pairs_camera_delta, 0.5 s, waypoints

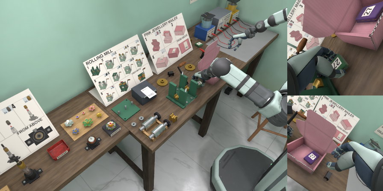R 586 -314 1400, -23 83 52, -71 -51 49, 26, tips 13 20 105, 18 59 105, 4 59 105, -10 59 102. L 364 -82 1389, 2 69 73, 46 64 -62, 45, tips 13 -10 104, 18 -67 105, 3 -67 105, -11 -67 102. Base. Camera 996, -2 -69 -72

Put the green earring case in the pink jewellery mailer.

R: position x=+0 y=+0 z=+0 rotation rx=+0.1 ry=-0.2 rz=+0.0 grip=+1 thumb thumb_x=+0 thumb_y=+0 thumb_z=+0 index index_x=+0 index_y=+0 index_z=+0 middle middle_x=+0 middle_y=+0 middle_z=+0 ring ring_x=+0 ring_y=+0 ring_z=+0 | L: position x=-1 y=-75 z=-79 rotation rx=-0.2 ry=-12.3 rz=-13.1 grip=-15 thumb thumb_x=+1 thumb_y=-21 thumb_z=-4 index index_x=+0 index_y=+12 index_z=-2 middle middle_x=+0 middle_y=+6 middle_z=-1 ring ring_x=+0 ring_y=+3 ring_z=+0 | base forward=+0 left=+0 turn_left=+0.0
